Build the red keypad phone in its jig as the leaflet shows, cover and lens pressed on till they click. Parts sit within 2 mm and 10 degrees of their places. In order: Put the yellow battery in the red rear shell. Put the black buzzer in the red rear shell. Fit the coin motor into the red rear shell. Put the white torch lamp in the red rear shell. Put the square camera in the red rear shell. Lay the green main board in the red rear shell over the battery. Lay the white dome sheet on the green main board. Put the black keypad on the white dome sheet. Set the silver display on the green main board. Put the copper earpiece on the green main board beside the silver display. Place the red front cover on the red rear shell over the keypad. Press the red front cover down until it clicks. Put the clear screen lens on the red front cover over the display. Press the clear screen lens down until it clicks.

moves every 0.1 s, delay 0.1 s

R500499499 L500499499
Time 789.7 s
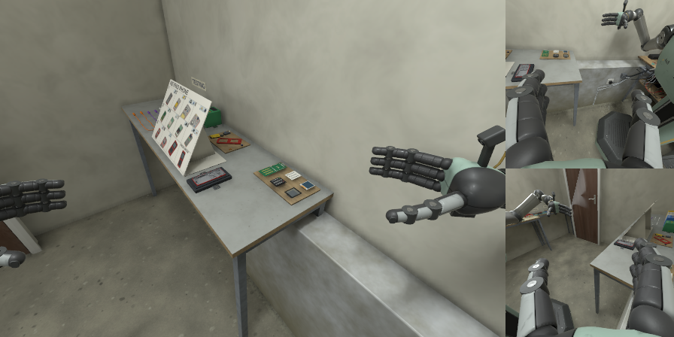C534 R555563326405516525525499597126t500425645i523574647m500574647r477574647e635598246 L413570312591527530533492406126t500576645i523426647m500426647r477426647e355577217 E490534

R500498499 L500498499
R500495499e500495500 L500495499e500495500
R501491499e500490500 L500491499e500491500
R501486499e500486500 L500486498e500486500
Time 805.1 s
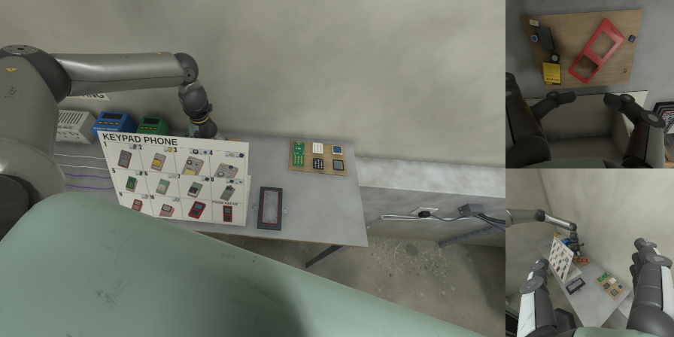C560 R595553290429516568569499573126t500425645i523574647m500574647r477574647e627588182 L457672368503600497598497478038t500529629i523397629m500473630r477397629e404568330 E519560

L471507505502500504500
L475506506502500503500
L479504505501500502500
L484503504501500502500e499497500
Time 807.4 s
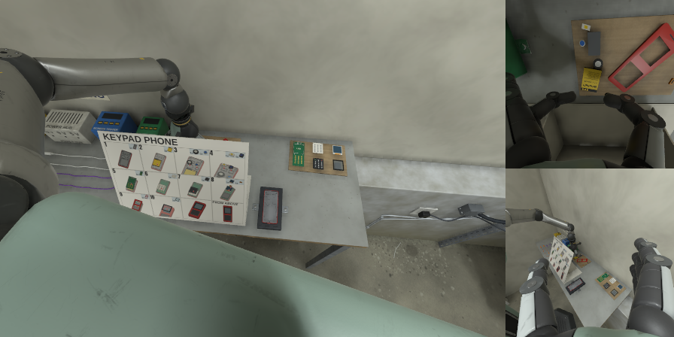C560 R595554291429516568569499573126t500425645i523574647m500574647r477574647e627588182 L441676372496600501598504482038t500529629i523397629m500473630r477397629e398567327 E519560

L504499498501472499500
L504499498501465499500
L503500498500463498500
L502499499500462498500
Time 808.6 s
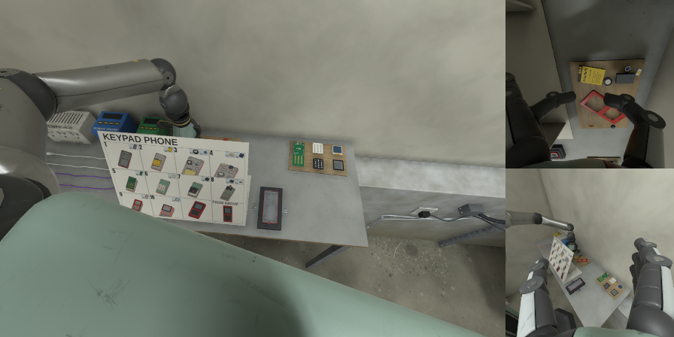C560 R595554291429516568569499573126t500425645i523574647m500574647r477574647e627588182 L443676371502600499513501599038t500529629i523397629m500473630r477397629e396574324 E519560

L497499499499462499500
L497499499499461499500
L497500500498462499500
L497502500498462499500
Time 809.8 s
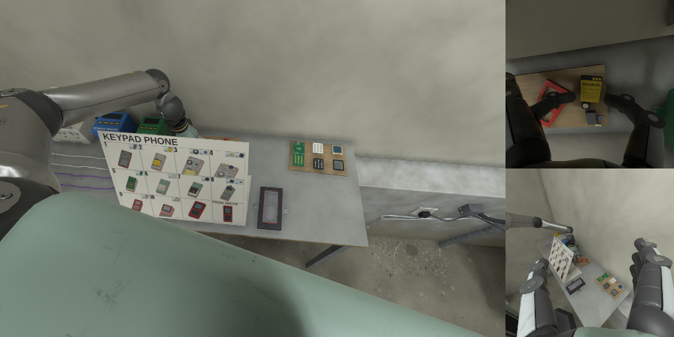C560 R595553291429516568569499573126t500425645i523574647m500574647r477574647e627588182 L440684371506600498405506530038t500529629i523397629m500473630r477397629e395581320 E519560

hold
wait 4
L500497499
L500495499
L499492499500501500500
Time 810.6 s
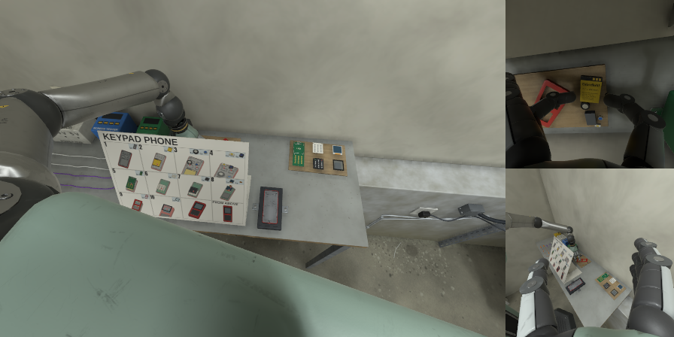C560 R595553291429516568569499573126t500425645i523574647m500574647r477574647e627588182 L440684371506600498405507529038t500529629i523397629m500473630r477397629e395581320 E519560

L499490499500504500500
L500489499501511500500
L501491498501520500500
L502494498502529501500e502493504
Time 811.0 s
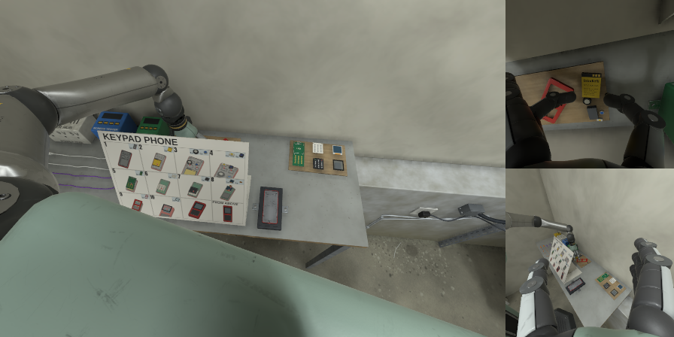C560 R595553291429516568569499573126t500425645i523574647m500574647r477574647e627588182 L440680371506600498407506537038t500529629i523397629m500473630r477397629e394579320 E519560

L503496498503536501500e503492505
L502498498502538500500
L502499498502538500500
L502499499502540501500
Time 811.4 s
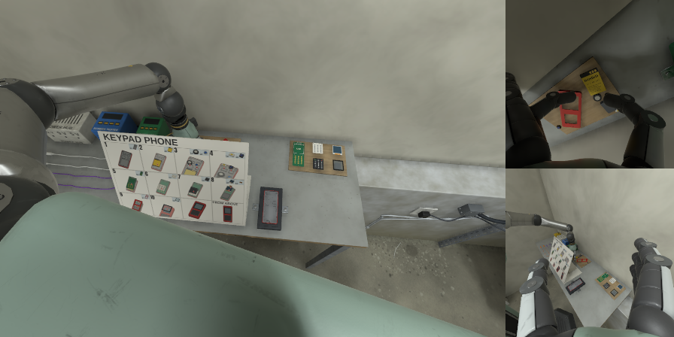C560 R595554291429516568569499573126t500425645i523574647m500574647r477574647e627589182 L441679371505600499436504577038t500529629i523397629m500473630r477397629e394577322 E519560

L502499498502539501500
L502500498502538501500
L502499499502539501500
L502499498501539501500
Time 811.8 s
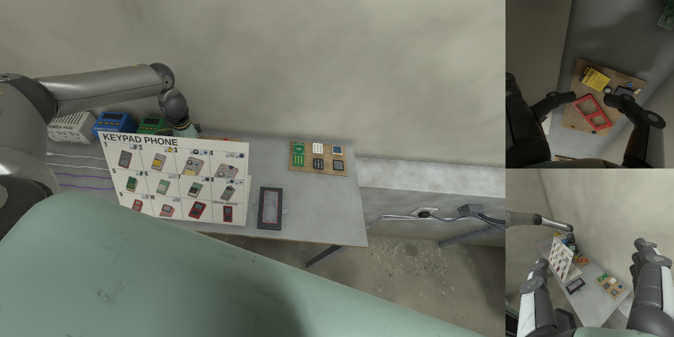C560 R595554291429516568569499573126t500425645i523574647m500574647r477574647e627589182 L442679370502600499491501600038t500529629i523397629m500473630r477397629e395575323 E519560

L501499499501539501500
L501500499501539501500
L501500498501540501500
L501499499500539501500e504493505
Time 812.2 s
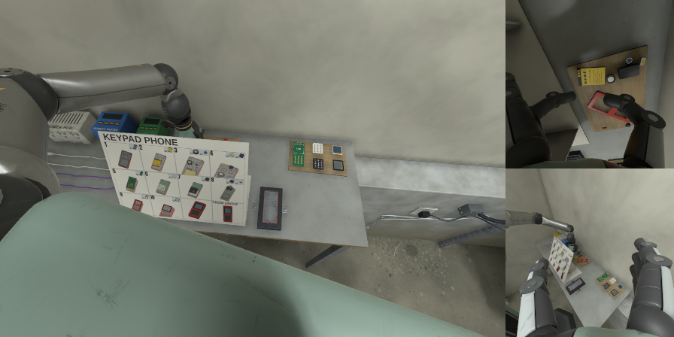C560 R595554291429516568569499573126t500425645i523574647m500574647r477574647e627589182 L443679370500600500548500587038t500529629i523397629m500473630r477397629e397574324 E519560

L499499498500539502500
L499499499500539502500
L498501499500539501500
L495504500500539501500
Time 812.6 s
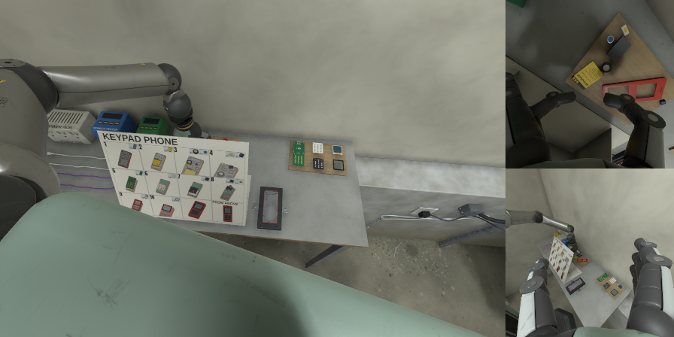C560 R595553291429516568569499573126t500425645i523574647m500574647r477574647e627588182 L443678370498600500589502545038t500529629i523397629m500473630r477397629e398571326 E519560

L493507500500539501500
L493509500499535501500
L493509499499529502500
L496507499500519501500
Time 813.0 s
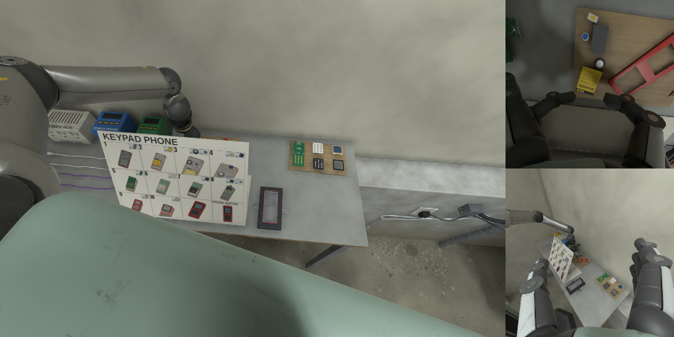C560 R595553291429516568569499573126t500425645i523574647m500574647r477574647e627588182 L441681370496600501599504490038t500529629i523397629m500473630r477397629e399570327 E519560

L498505500500510500500
hold
L499500499500501500500
hold
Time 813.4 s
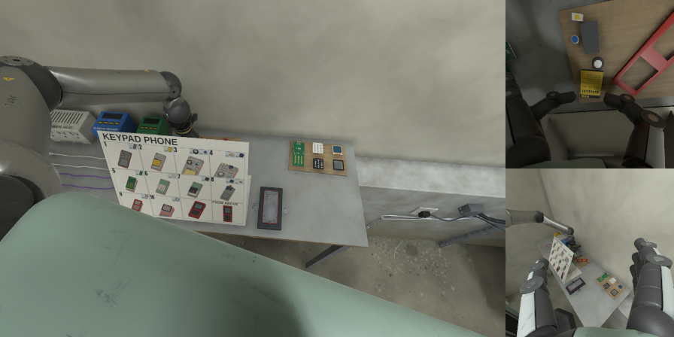C560 R595553291429516568569499573126t500425645i523574647m500574647r477574647e627588182 L440684370496600501596505471038t500529629i523397629m500473630r477397629e399570327 E519560

hold
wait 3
L499501499
L499503498
L499506498500499500500
